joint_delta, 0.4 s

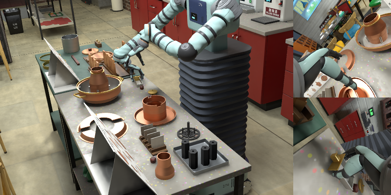R joints 27 42 -37 57 121 -122 -131, 336 -356 767, 5 29 -96, -99 16 0, 40, tips 12 12 105, 18 65 106, 3 64 106. L joints 58 21 -58 101 63 -117 113, 468 -7 1006, 0 0 -100, -100 0 0, 81, tips 13 10 103, 18 -89 104, 3 -89 105. Torso joints 354. Base. Camera 1069 1702 1687, -32 -84 -44, -92 39 -7

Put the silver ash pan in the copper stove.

R497510498523512495518482t502524495i499483496m500489497 L491511500518501496504500 B500500500
